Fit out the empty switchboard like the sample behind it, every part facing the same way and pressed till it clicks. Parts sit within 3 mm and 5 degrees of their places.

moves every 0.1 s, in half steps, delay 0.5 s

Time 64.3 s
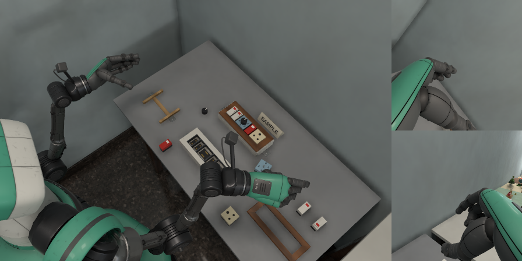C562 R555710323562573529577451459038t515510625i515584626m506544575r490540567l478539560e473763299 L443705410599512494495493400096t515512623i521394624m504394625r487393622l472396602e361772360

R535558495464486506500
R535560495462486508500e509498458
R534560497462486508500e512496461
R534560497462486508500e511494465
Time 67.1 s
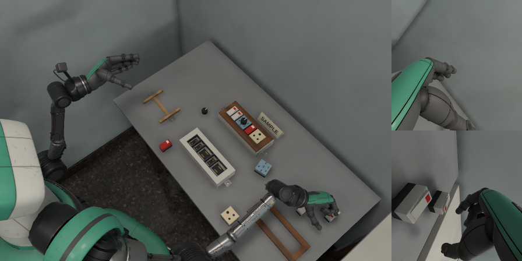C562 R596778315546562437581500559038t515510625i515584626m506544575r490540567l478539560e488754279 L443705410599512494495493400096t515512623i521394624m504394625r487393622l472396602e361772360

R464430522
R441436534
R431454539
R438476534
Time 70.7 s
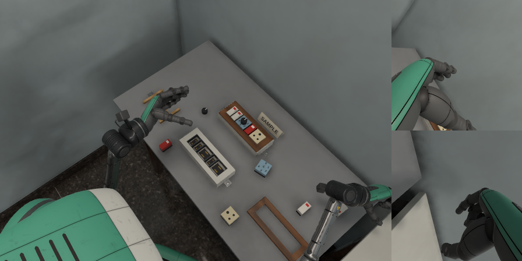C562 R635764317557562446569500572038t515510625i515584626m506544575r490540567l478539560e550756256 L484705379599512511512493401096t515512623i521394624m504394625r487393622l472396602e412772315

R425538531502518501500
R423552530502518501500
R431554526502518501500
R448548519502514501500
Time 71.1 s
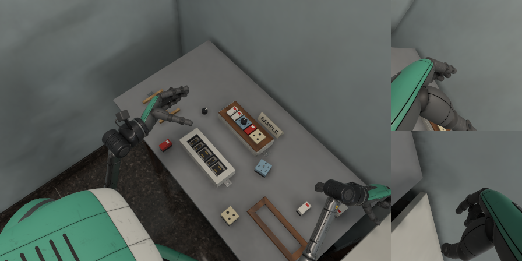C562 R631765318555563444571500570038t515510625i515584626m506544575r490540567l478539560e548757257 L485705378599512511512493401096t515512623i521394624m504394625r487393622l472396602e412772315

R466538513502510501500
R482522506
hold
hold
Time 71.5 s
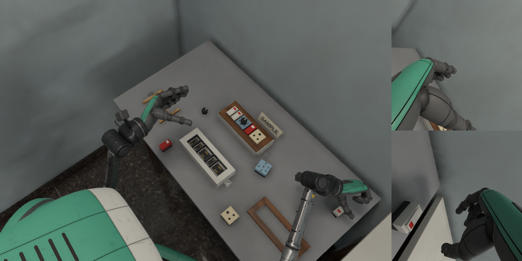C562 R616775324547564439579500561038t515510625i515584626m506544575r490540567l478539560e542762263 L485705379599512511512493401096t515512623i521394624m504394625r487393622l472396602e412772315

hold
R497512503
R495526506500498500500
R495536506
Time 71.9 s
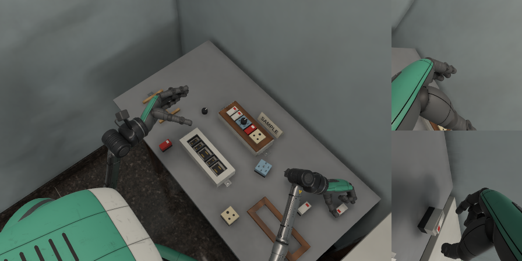C562 R611780326544565438582500558038t515510625i515584626m506544575r490540567l478539560e539764265 L485705378599512511512493401096t515512623i521394624m504394625r487393622l472396602e412772315

R499534502
R500530500
R500522500
hold
hold
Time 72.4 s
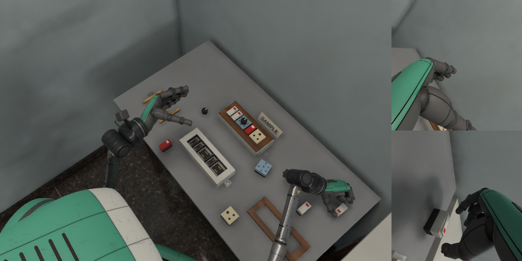C562 R611784327544565438581500558038t515510625i515584626m506544575r490540567l478539560e538764265 L485705378599512511512493401096t515512623i521394624m504394625r487393622l472396602e412772315

hold
hold
hold
hold
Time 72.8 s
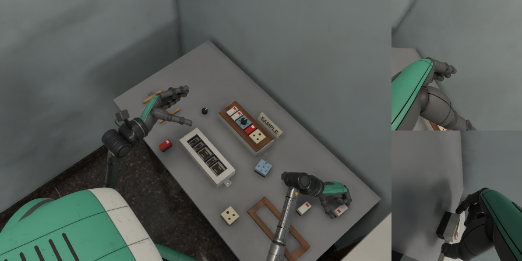C562 R611789327544565438581500558038t515510625i515584626m506544575r490540567l478539560e537765265 L485705378599512511512493401096t515512623i521394624m504394625r487393622l472396602e412772315

R499498502
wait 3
Rt500503500i500498500
Rt500505500i500496500
Ri500495500
Ri500495500
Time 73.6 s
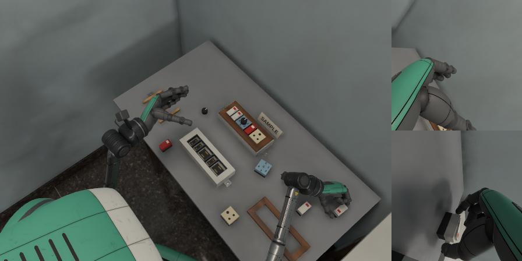C562 R611789327544565438581500558038t515511625i515584626m506544575r490540567l478539560e537765265 L485705378599512511512493401096t515512623i521394624m504394625r487393622l472396602e412772315

Rt500503500i500495500
Rt500503500i500495500
Rt500504500i500495500
Rt500505500i500494500
Rt500501499i500498499
Rt500509498i500491498m500500498r500500498l500500499
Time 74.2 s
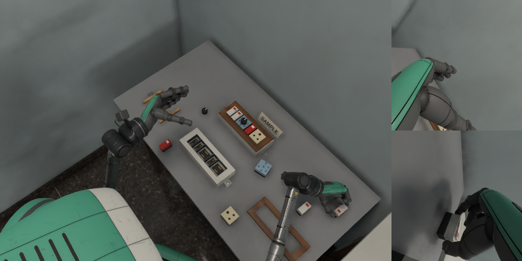C562 R611789327544565438581500558029t515516625i515577626m506544575r490540567l478539560e537765265 L485705378599512511512493401096t515512623i521394624m504394625r487393622l472396602e412772315

Rt501517496i502483496m500500497r500500497l501500497
Rt501523495i502479495m500500497
R497496500m500500497r500500497l501501497
R489476504i503478494m500500497r500500497l501500497
R478456510500498500500t502522495i503479495m500500497
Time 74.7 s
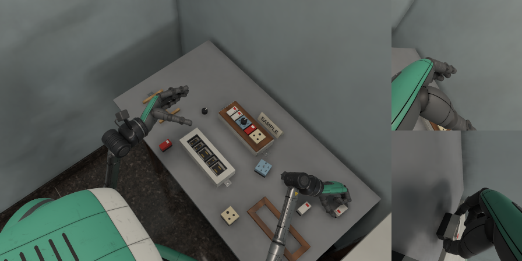C562 R611789327544565438581500558027t515517625i515574625m506544575r490540567l478539560e537765265 L485705378599512511512493401096t515512623i521394624m504394625r487393622l472396602e412772315

R465450517500488500500m500500497r500500497l500500498
R454458521500476500500
R448468519500466500500m500500497r500501497l500500498
R448474519500462500500
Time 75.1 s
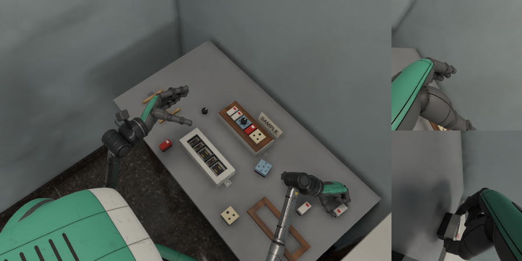C562 R611788327544565438581500558024t515519624i515573625m506544571r490540563l479540556e537765265 L485705378599512511512493401096t515512623i521394624m504394625r487393622l472396602e412772315

R449480520499460502500m500500497r500501498l500501498
R449482520499460502500
R448484522500460500500m500501498r500501498e506502461
R446486520500460500500
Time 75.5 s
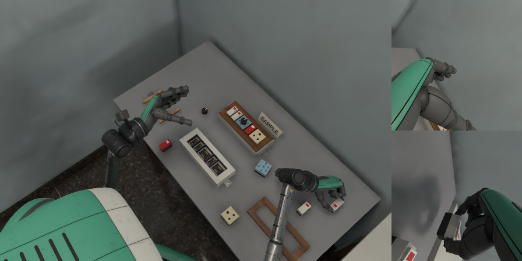C562 R603779331551565444574500567024t515519624i516573625m506544568r490540560l479540554e536766262 L485705379599512511512493401096t515512623i521394624m504394625r487393622l472396602e412772315

R446488520500460500500m500501498r499501499l500501499
R449488520500460503500
R449490520500460503500
R449490520500460500500r500501499
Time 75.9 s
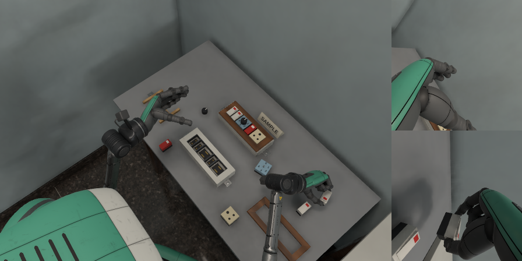C562 R593775336565564459553500585024t515519624i516573625m506544564r490541558l478541552e536768254 L485705378599512511512493401096t515512623i521394624m504394625r487393622l472396602e412772315

R448492519500460500500
R449490520500460500500
R448492522500460503500
R448494522500460503500
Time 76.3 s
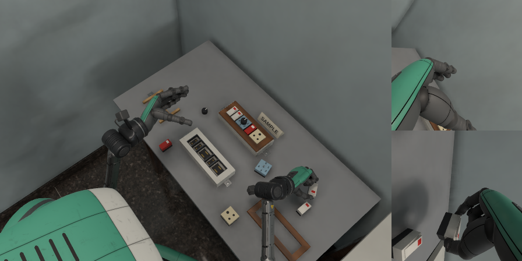C562 R583773341574564479527500596025t515519624i516573625m506545562r490542556l478542551e537767247 L485705378599512511512493401096t515512623i521394624m504394625r487393622l472396602e412772315

R449494520502460501500
R451494521500460500500
R451496521500460500500
R451496521502460501500
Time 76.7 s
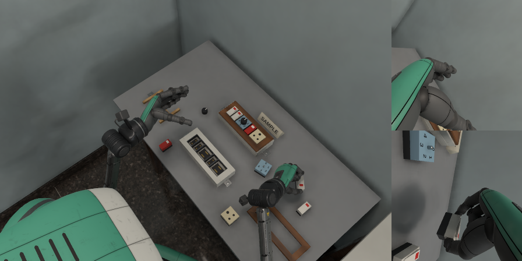C562 R573771346577564500500501600025t515519624i516573625m506545562r490543556l478542551e539766242 L485705378599512511512493401096t515512623i521394624m504394625r487393622l472396602e412772315

R451496521500460503500
R451496521499460502500
R451496521500458500500
R451498521502458501500
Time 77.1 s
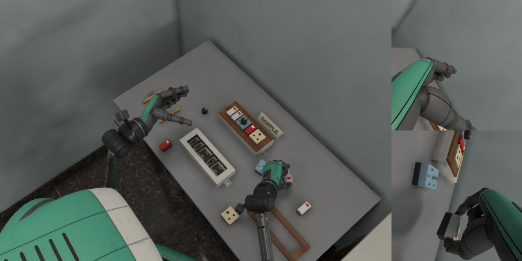C562 R562770351574564521472501596025t515519624i516573625m506545562r490543556l478542551e542763239 L485705378599512511512493401096t515512623i521394624m504394625r487393622l472396602e412772315

R452496523502460501500
R452498523499460502500
R452498523499460502500
R452498523500458503500
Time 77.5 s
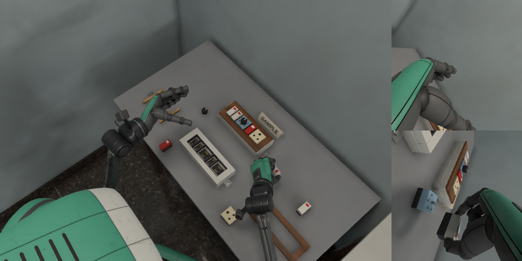C562 R552769356565564540447501585025t515519624i516573625m506545562r490543556l478542551e548758238 L485705378599512511512493401096t515512623i521394624m504394625r487393622l472396602e412772315

R452500523502458501500t503521495
R451500524502458501500
R453500526500460500500
R453500526499460502500
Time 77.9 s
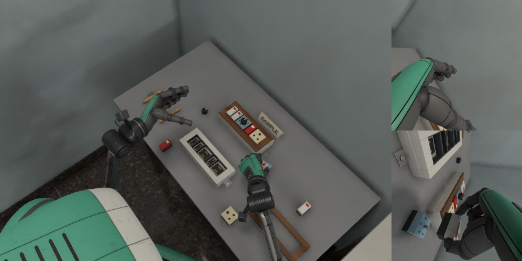C562 R541769361552565556426501567025t515519624i516573625m506545562r490543556l478542551e553753240 L485705378599512511512493401096t515512623i521394624m504394625r487393622l472396602e412772315

R451502524499458502500
R451502524502458501500
R451502524502458501500
R451502524500460500500
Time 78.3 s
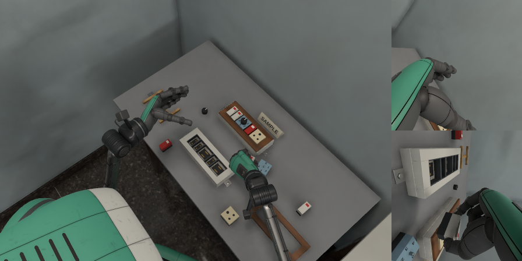C562 R531769367533564569410501543025t516519624i516573625m506545562r490543556l478542551e556750246 L485705378599512511512493401096t515512623i521394624m504394625r487393622l472396602e412772315

R451502527500460500500
R451504527500460500500
R451504527500458500500
R453506526499458502500
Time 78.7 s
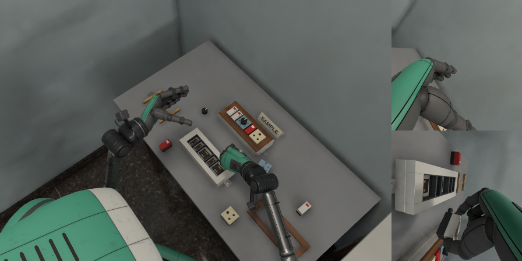C562 R521770372513564575401500517025t516519624i516573625m506545562r490543556l478542551e555751255 L485705378599512511512493401096t515512623i521394624m504394625r487393622l472396602e412772315

R453506526499460502500
R453508526500460500500
R453508528500460500500
R453510528500460500500
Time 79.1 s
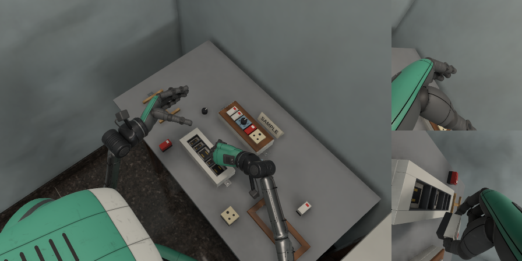C562 R510770377492565576401501489025t516519624i516573625m506545562r490543556l478542551e550752267 L485705378599512511512493401096t515512623i521394624m504394625r487393622l472396602e412772315

R457512527500462500500
R459514523500466500500
R462518520498478499500
R465522517498490499500
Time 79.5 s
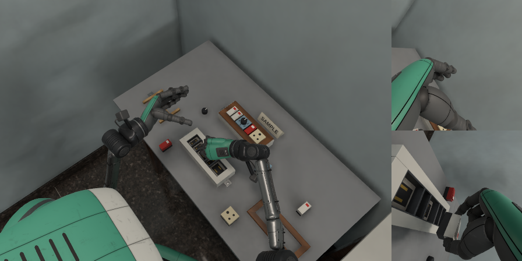C562 R500772382471565570408500461025t516519624i516573625m506545562r490543556l478542551e544751281 L485705378599512511512493401096t515512623i521394624m504394625r487393622l472396602e412772315

R478516510
R492506504t500521495i502478494
hold
hold
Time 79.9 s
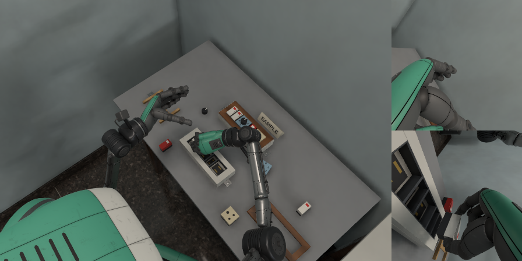C562 R490775388453565560421500439025t516519624i516573625m506545562r490543556l478542551e535747295 L485705379599512511512493401096t515512623i521394624m504394625r487393622l472396602e412772315

hold
R503500505495500493500
R507500511489500488500
R503498513484500484500
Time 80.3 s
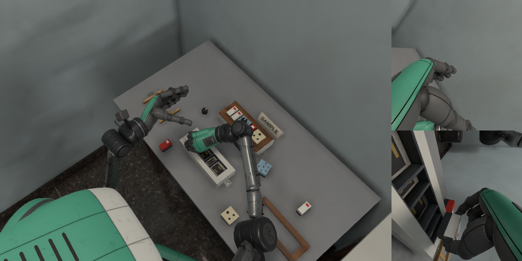C562 R487777389453565559422500438025t516519624i515573625m506545562r490543556l478542551e533747296 L485705379599512511512493401096t515512623i521394624m504394625r487393622l472396602e412772315

R499500507482500485500
R497502503488500490500
R500506500
R500508500
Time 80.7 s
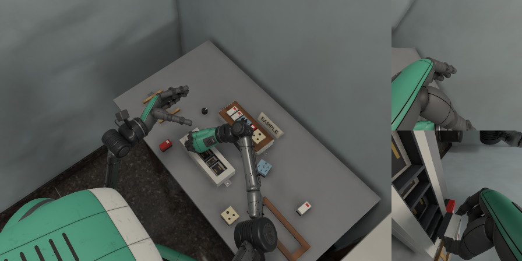C562 R488778390454568558422501438025t515519624i514573625m506545562r490543556l478542551e532745298 L485705378599512511512493401096t515512623i521394624m504394625r487393622l472396602e412772315

R499506502
R496506502502500501500
R496506502503500503500
R500508497509500508500
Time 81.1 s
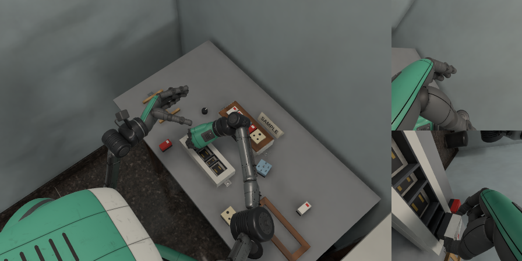C562 R488779391460576551422501438025t515519624i514573625m506545562r490543556l478542551e530742302 L485705379599512511512493401096t515512623i521394624m504394625r487393622l472396602e412772315

R502510494517500511500
R505510491518500513500
R505512491515500513500
R502516494511500509500
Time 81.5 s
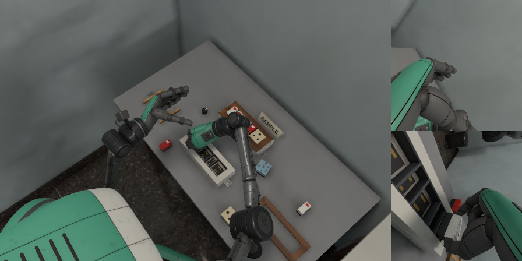C562 R488779391460576551422501438025t515518624i514572625m506545562r490543556l478542551e529742302 L485705378599512511512493401096t515512623i521394624m504394625r487393622l472396602e412772315

R500518497
R498522499500498500500
R500524500
hold
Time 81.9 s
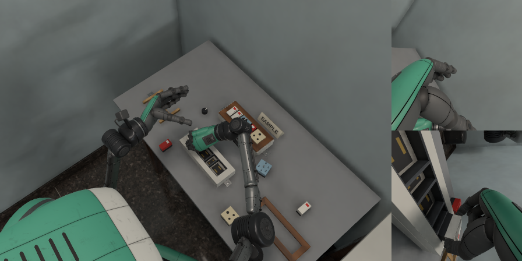C562 R488781390454566559422501438025t513518624i514572625m506545562r490543556l478542551e531747297 L485705378599512511512493401096t515512623i521394624m504394625r487393622l472396602e412772315

R500514497t506522496
hold
hold
R500508497t505517497i503484497
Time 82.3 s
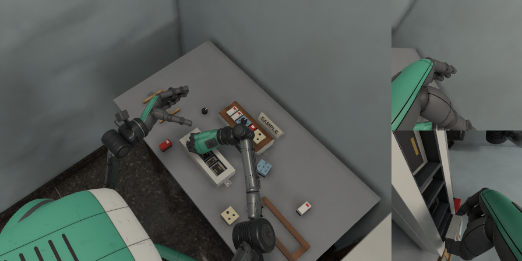C562 R488783390453563561422501438025t512518624i514572625m506545562r490543556l478542551e531748297 L485705378599512511512493401096t515512623i521394624m504394625r487393622l472396602e412772315

R498502496500498500500t502506499i501495499
R498498496t500499500i500501500
R498496496i500501500
R500486497t500499500i500502500
R500474500t500499500i500503500
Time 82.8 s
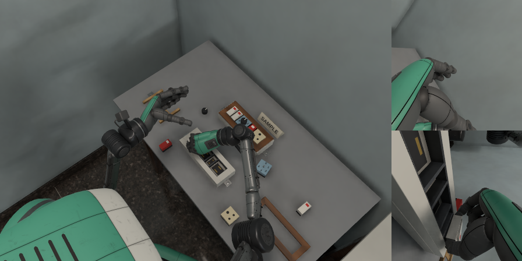C562 R488783390453563561422501438025t512518624i514572625m506545562r490543556l478542551e531748296 L485705378599512511512493401096t515512623i521394624m504394625r487393622l472396602e412772315

R506466505t500496500i500506500m500499502r500499501l500499501
R511466509498502499500t502494500i501507500m500499506r500497503
R518470515t503496500m500500507r500498506l501498505
R523478519t502499500m500500506r500499504l501499504
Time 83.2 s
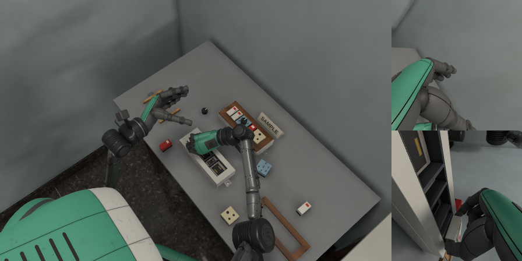C562 R488782390452563561422501437029t512515624i514574625m506545562r490543556l478542551e532749296 L485705379599512511512493401096t515512623i521394624m504394625r487393622l472396602e412772315

R527490520499500502500t501501500m500500506r500500503l501498504
R527500520m500499505r500501504l501499503
R523508516
R514514512r500501503
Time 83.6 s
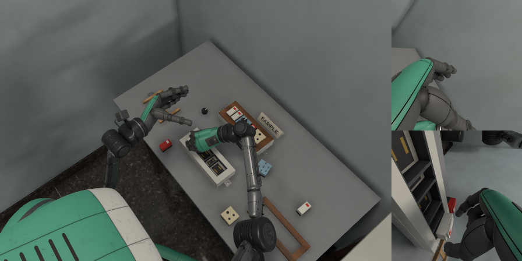C562 R489776391453564561422501438036t513511624i515580625m506544566r490541558l478541552e532746298 L485705378599512511512493401096t515512623i521394624m504394625r487393622l472396602e412772315

R506518505r500500502l500500502
R503520503
R502520501r500499501
R503522503498502499500i501501501
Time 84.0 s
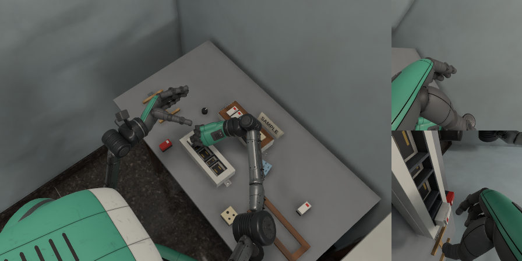C562 R495775395452564560422500438036t514511624i515582625m506544573r490540563l479539557e531741302 L485705378599512511512493401096t515512623i521394624m504394625r487393622l472396602e412772315

R503528503i502500501
R505532504
R503538503i504498501
R505544504
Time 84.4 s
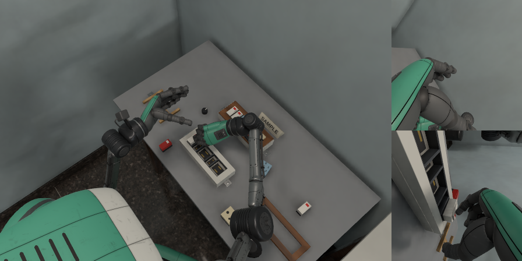C562 R496777396452563561422500438036t514511624i514582625m506543574r490541566l479539559e529741303 L485705378599512511512493401096t515512623i521394624m504394625r487393622l472396602e412772315

Ri505496501
Ri505495501
Ri506494501
Ri506493502
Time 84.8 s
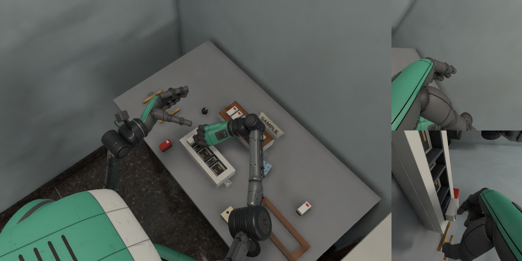C562 R497778397451562561421498438038t514511624i512585625m506543574r490540566l479539559e528740304 L485705378599512511512494401096t515512623i521394624m504394625r487393622l472396602e412772315

Ri507492502
hold
Ri507491501
Rt500505500i504495500 L496500507502502504500e486498514
